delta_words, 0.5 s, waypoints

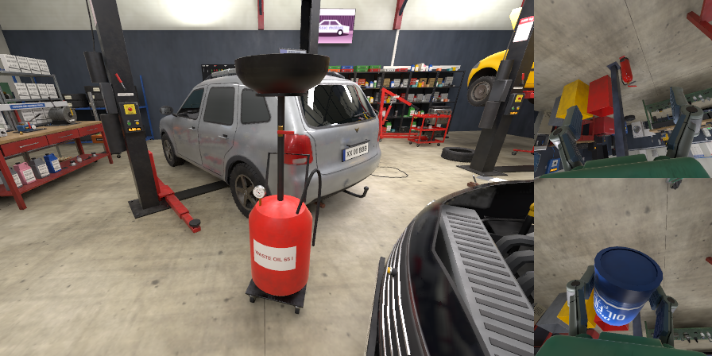R -3640 380 -2178, -8 98 -20, 93 0 -37, 73. L -3295 369 -2341, -11 83 -55, 98 0 -21, 116. Base. Camera 1409, -1 36 93, 100 1 0

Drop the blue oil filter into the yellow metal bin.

R near 1 close 9 L down 1 near 1 tipaway 0 B551498484
